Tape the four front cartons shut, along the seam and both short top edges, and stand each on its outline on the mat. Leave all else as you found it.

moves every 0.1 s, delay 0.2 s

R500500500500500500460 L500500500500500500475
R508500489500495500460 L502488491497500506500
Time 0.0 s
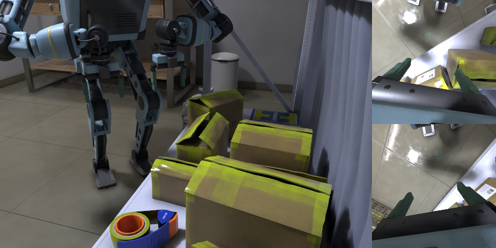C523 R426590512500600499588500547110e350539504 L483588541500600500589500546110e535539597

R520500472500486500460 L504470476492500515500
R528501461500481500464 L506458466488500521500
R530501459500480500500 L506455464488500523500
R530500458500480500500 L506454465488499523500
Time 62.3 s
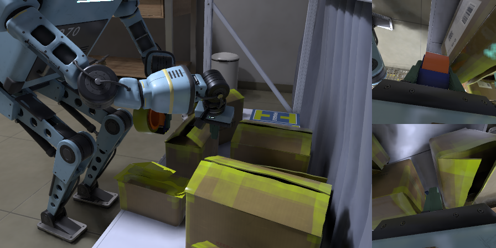C523 R522613478508591540406493534000e444557436 L474613495495589454593488467058e465575594

R493510502 L507512498500500500500
R491504503 L508504497
R491501503 L509500497
L508499498
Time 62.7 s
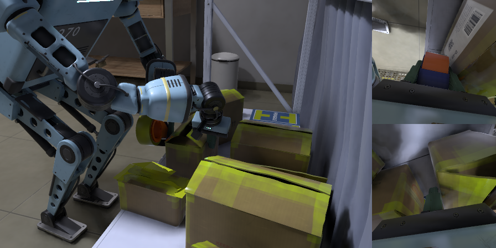C523 R520621479508591540406493534000e442559438 L477622494495589454593488466058e463575595

R495501504 L507499498
R495501505
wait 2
R486502498501509501500 L501499503499509500500
R475502491501519501500 L495499509499518500500
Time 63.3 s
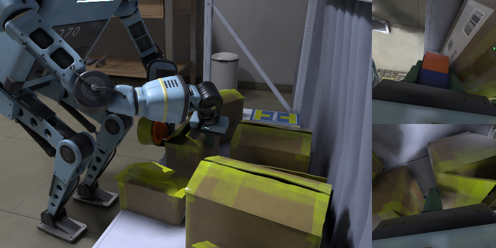C523 R519620479509591540406494534000e441560437 L477622494495589455593488466058e463575594

R470502488501522502500e459523477 L494499511499522500500
R470501490501522501500 L496499511499522500500
R470502491501522501500 L498499510500522500500
R470502493502522501500 L499499509500522499500
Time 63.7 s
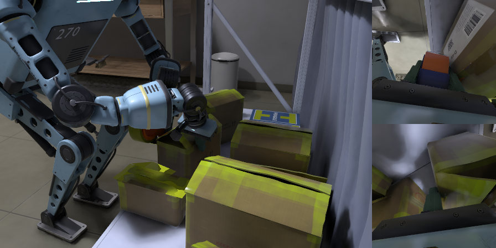C523 R511620473519591536419494558000e430567430 L474622499483589457581488443058e468572598

R471502495502522501500 L502499508500522499500
R472501496501522501500 L504499508500522500500
R473501498501522501500 L507499506500522500500
R474501499501522501500 L508499505499522499500
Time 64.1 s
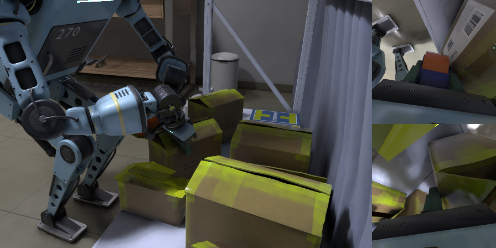C523 R499620467530591528442494581000e413574425 L472622504470589465558488419058e475568599

R476501501501522500500 L510499503499522499500
R477501502501522500500 L511499502500523500500
R479501503502522500500 L513499500500523500500
R481501504501522500500 L514499498499522500500
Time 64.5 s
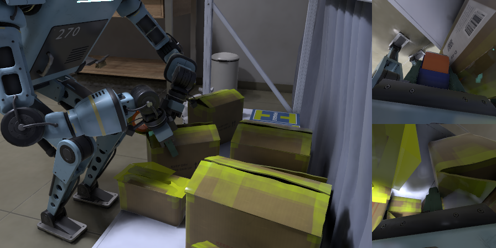C523 R489621464538591516472494596000e399579427 L476622508460589477527488405058e482564596

R482501506501523501500 L516499496499521500500
R484500506501523501500 L516498495499522499500
R486500507501522500500 L517498493499522499500
R487500507501520499500 L516498492499521500500
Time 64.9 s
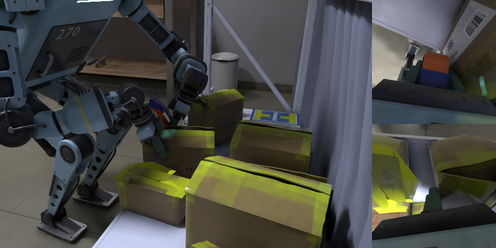C523 R480621464541591503506494600000e388582435 L483622509454589492494488401058e489562588

R493500507501513500500 L509498494499513500500
R498499504 L502496497
R500494498501500500500 L498488502499500501500
R500488493501498500500 L499476507499498501500
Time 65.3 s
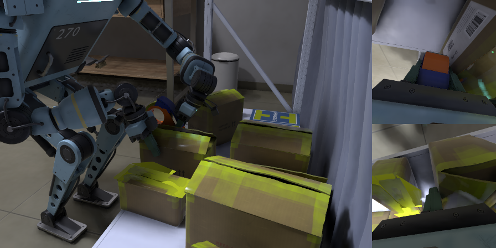C523 R476621465541591493530494595000e382584444 L489622508455589503471488405058e494559579

R500478491500498500500 L501461507
R500469495500499499540 L505451502501499500500
R499466503499498499540 L520456489501499495500
R498469511498497499540 L535469479502499491500
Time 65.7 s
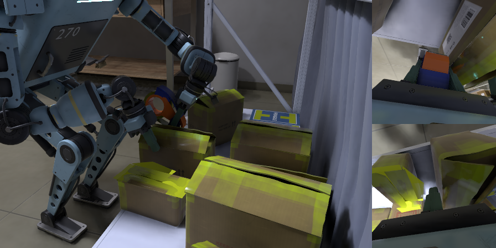C523 R475613462541591495527493596000e382584442 L489609510455589501473487405058e495556584

R498476520497496498540e509500506 L543477473502500489500
R497482529496494496540e507501508 L547480470502500487500
R496487537495493495540e504501513 L549480469502499486500
R495494539495493495531e502501515 L545481471502499487500
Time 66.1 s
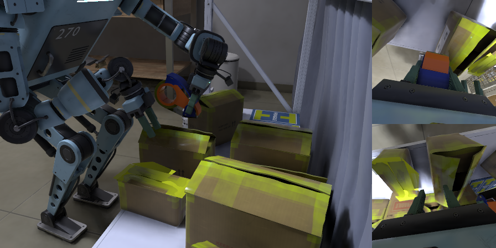C523 R475601469544589494522496597052e386584444 L505596500468595503472493404058e502549576

R496508528497495497500 L528490476501499491500
R496521516 L510501480
R496527510 L503506482
R496526509 L501505483
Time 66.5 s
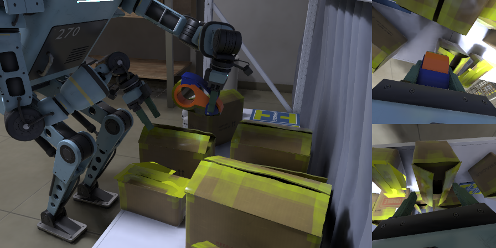C523 R473602482550587493514500599090e386584449 L520591488484599504473500404058e507541561

R498521505 L501505483
R499516501 L502505482
R499510500 L502505482
L501505482
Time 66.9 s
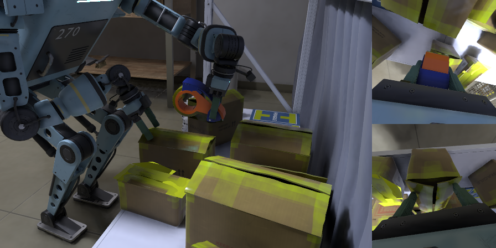C523 R472611485550586493514500599090e382584450 L521594481484599504473500404058e506541553

L501505482
L502505484
L501503490
hold
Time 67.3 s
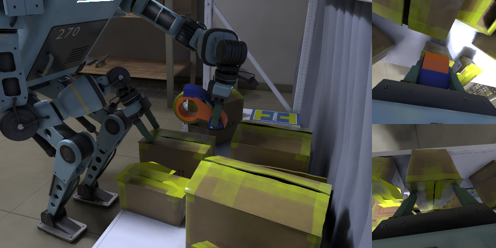C523 R472612485550586493514500599090e382584450 L521596472484599504473500404058e504540544

hold
hold
R499505500 L498510498500503501500
L497521495501506501500
L496525494501506500500
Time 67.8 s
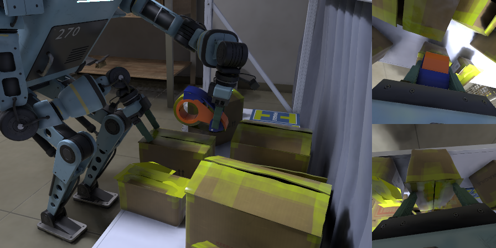C523 R472612485550586493514500599090e382584450 L521597471484599504473500404058e503540541

L497523495500504500500
L498520498
L500515500500501500500
L500508500
